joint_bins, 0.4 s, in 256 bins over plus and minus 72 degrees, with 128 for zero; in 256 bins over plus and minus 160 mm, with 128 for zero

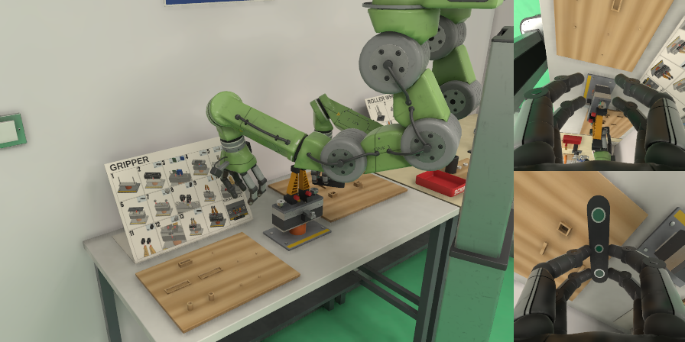R joints 6 -26 46 86 126 133 21, 408 -256 121, 2 -9 -100, -22 97 -9, 17, tips 19 -16 145, 18 17 145, -18 17 145, -18 -16 145. L joints 4 -30 87 51 137 146 -67, 447 159 230, -5 -26 -96, 99 -17 0, 39, tips 18 27 147, 18 -28 147, -18 -27 146, -18 27 147. Torso joints 828. Base. Camera -146 1072 762, 48 -78 -40, -86 -52 -2

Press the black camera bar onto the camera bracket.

99 96 136 157 126 133 116 4 128 128 128 128 128 128 128 128 128 128 128 128 128 128 128 128 128 128 128 80 128 128 128 128 128 128 128 128 128 128 128 128 128 128 128 128
